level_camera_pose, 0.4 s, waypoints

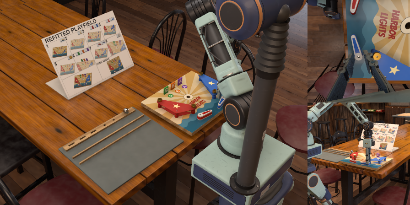R 317 1088 1462, 0 100 0, -88 0 47, 29. Base. Camera 1154, 0 61 79, 100 0 0
R579772616500600500412500547029 B500500500

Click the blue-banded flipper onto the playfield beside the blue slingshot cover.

R579769616
